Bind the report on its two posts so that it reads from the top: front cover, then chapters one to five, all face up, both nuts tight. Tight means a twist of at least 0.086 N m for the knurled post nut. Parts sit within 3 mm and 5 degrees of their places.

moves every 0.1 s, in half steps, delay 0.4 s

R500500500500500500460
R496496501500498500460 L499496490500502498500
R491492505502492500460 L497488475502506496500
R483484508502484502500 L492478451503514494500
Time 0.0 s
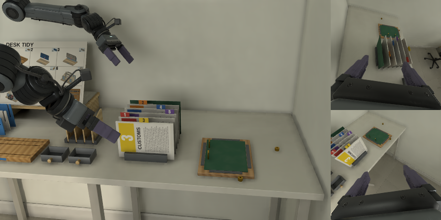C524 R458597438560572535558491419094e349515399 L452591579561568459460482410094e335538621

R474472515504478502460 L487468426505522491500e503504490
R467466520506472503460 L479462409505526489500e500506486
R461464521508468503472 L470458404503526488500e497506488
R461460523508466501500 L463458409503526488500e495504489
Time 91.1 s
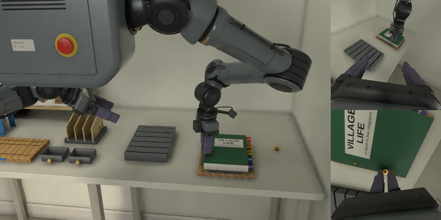C524 R528655507500600500517500401014e572564451 L453609494578556527533500406094e348589419

R503502504500568500500
R503502504500568500500
R504502502500566498500e501496506
R504502502500566500500
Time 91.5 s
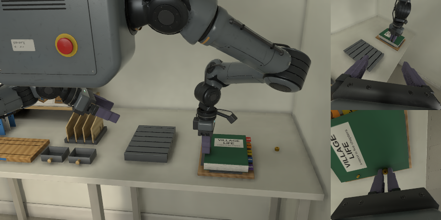C524 R528655507500600500467500406014e572564452 L453609494578556527533500406094e348589419

R504502502500566500500
R506502503500566500500
R506502501500566500500
R506502501500566500500e500500500
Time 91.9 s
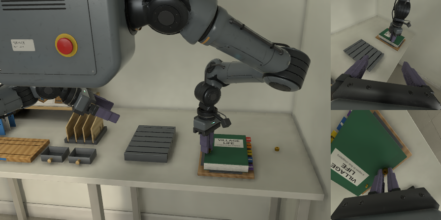C524 R529655508500600500425500434014e572563453 L453609494578556527533500406094e348589419

R504502500500566500500e505490507
R504502499500566500500
R504502499500566500500
R504502499500566500500
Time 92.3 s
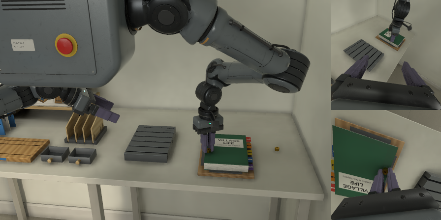C524 R529655509500600500402500479014e571564452 L453609494578556527533500406094e348589419

R504502499500566500500
R504502499500566500500
R504500497500566500500
R502500496500566500500
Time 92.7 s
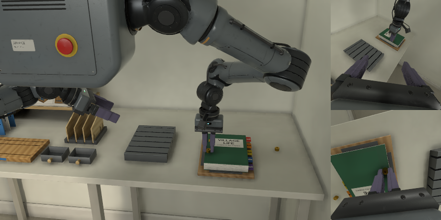C524 R530655509500600500404500529014e572564452 L453609494578556527533500406094e348589419

R502502496500560500514
R502502498500536500509
R500500498498512500500
hold
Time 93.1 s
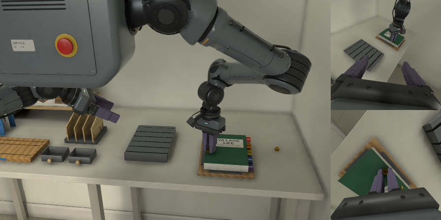C524 R531655508500600500431500572014e571565450 L453609494578556527533500406094e348589419

R500500502500500500500
hold
hold
hold
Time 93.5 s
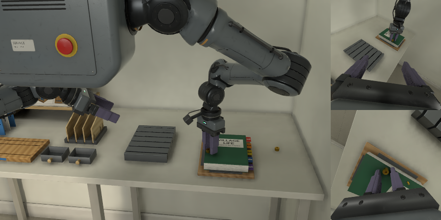C524 R531655508500600499444501583028e571565450 L453609494578556527533500406094e348589419

hold
R493500495500482500500
R489500493500462500500
R493500495500432500500e505490505
R498500500500406500500e509484509
R502500500500394500500
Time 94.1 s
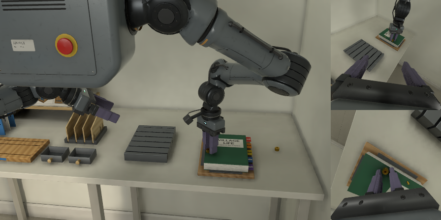C524 R531655507500600500439500580023e571566450 L453609494578556527533500406094e348589419

R502500500500390500500
R498500500500390500500
R498500500500392500500
R500500500500392500500
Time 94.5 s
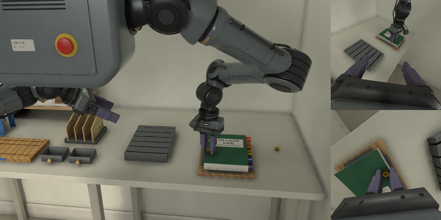C524 R530655507500600500404500527023e572563452 L453609494578556527533500406094e348589419

R500500500500392500500
R500500500500390500500
R500500500500390500500
R502500500500392500500
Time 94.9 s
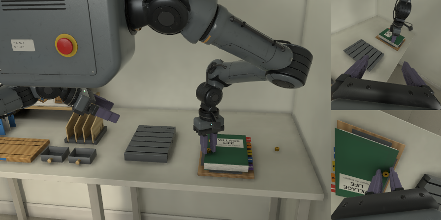C524 R530655507500600500416500446023e573561453 L453609494578556527533500406094e348589419

R500500500500390500500
R500500500500392500500
R500498500500392500500
R500500500500390500500
